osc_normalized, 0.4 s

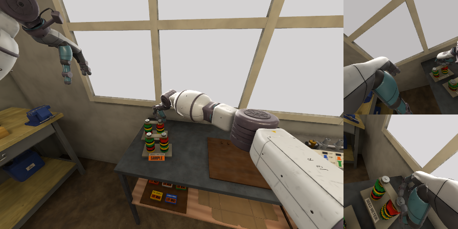R 920 171 149, 1 1 -100, 84 55 1, 7, tips 14 37 134, 35 74 136, 9 54 87. L 669 461 530, 0 0 -100, -99 -17 0, 119, tips 22 14 152, 30 -130 154, 6 -130 154. Base. Camera 171 9 662, 85 9 -52, 10 -99 0

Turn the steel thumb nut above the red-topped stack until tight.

[0.000, 0.000, 0.000, 0.000, 0.000, 0.000, 1.00, 0.038, -0.007, 0.001, -0.030, 0.010, 0.003, 0.000, 0.000, 0.000, 0.000, 0.000, 0.000, 0.000, 0.000, 0.000, -1.00, 0.000, 0.000, 0.000, 0.000, 0.000, 0.000, 0.000, 0.000, 0.000, 0.000, 0.000, 0.000]
